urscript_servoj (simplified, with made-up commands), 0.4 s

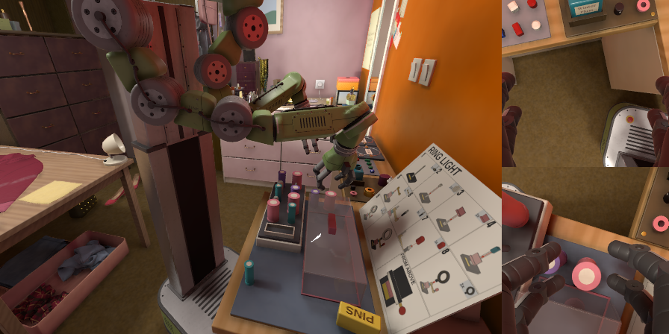R joints -42 20 42 32 60 -115 38, 410 224 104, -26 27 -93, 72 69 0, 43, tips 18 -30 147, 18 29 146, -18 30 146, -18 -29 146. L joints 66 -47 45 118 61 -122 84, 264 411 151, 40 12 -91, 21 -98 -4, 126, tips 18 74 147, 18 -74 147, -18 -74 147, -18 74 147. Torso joints 754. Base. Camera 641 -443 495, -58 68 -45, 77 64 -3
right: servoj([-0.7307, 0.3406, 0.7316, 0.5668, 1.0539, -2.0144, 0.6656])
right: rq_move(168)
right: set_thumb([0.018, -0.030, 0.147])
right: set_index([0.018, 0.029, 0.146])
right: set_middle([-0.018, 0.030, 0.146])
right: set_ring([-0.018, -0.029, 0.146])
left: servoj([1.1468, -0.8143, 0.7883, 2.0574, 1.0666, -2.1373, 1.4710])
left: rq_move(0)
left: set_thumb([0.018, 0.074, 0.147])
left: set_index([0.018, -0.074, 0.147])
left: set_middle([-0.018, -0.074, 0.147])
left: set_ring([-0.018, 0.074, 0.147])
set_torso([0.754])
set_base([0.000, 0.000, 0.0000])

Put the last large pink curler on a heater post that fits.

right: servoj([-0.7333, 0.3619, 0.6687, 0.5605, 1.0181, -1.9488, 0.6162])
right: rq_move(167)
left: servoj([1.1459, -0.8134, 0.7886, 2.0563, 1.0663, -2.1374, 1.4717])
